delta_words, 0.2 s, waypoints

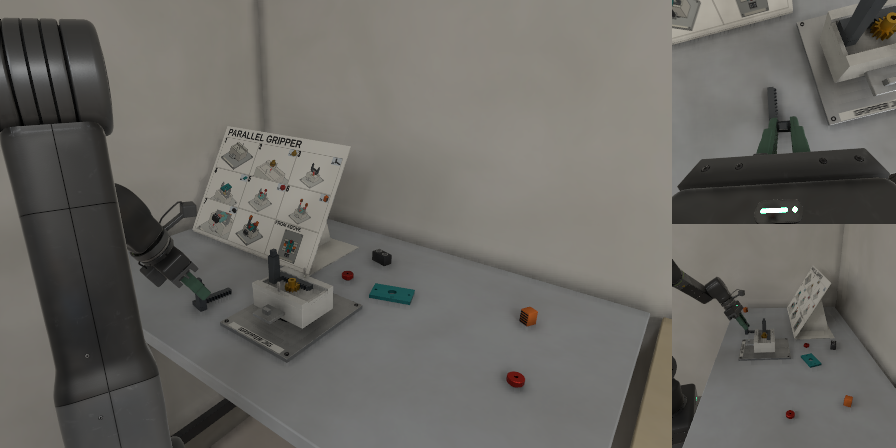R -259 442 768, 40 84 36, 67 0 -75, 16. Base. Camera 1284, 0 37 93, 100 0 0

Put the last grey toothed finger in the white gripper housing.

R right 1 up 18 tipnear 1 ccw 3 close 10
